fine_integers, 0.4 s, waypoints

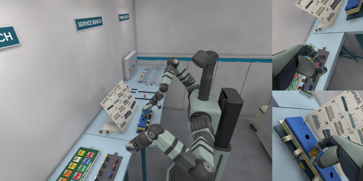R 440 -50 83, 0 0 -100, 98 21 0, 16, tips 12 25 104, 21 54 104, 6 52 104, -8 34 52. L 429 373 152, 0 0 -100, -90 43 0, 24, tips 13 -21 104, 19 -57 105, 5 -57 105, -8 -34 55. Base. Camera 233 893 842, 26 -84 -48, -96 -26 -6
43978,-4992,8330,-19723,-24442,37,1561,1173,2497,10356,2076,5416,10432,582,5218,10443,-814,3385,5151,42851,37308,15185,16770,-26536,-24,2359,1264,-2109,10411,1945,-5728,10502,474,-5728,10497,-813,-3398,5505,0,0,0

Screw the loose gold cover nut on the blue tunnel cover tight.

44024,-4613,8362,-24597,-19516,-28,0,1829,6102,8352,1736,3594,9719,436,3353,9426,-814,3385,4893,42818,37408,15163,16766,-26531,-19,2390,1251,-2105,10408,1943,-5734,10500,469,-5734,10438,-812,-3386,5464,14,7,4
